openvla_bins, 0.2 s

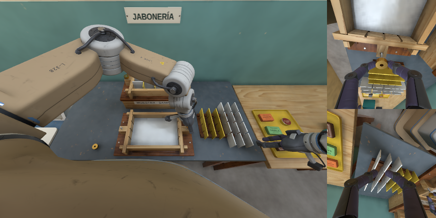R 431 138 472, -11 24 96, -94 29 -18, 16, tips 0 -16 146, 0 16 147. L 126 80 538, 29 48 82, -17 -82 54, 24, tips 0 21 145, 0 -20 146. Base. Head 15 57. Camera 604, 0 -54 -84

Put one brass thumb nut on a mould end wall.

128 128 128 128 128 128 31 128 128 128 128 128 128 127 128 128 128 128 128 20 128 128 128 128 128 128 128 128 128 128 128
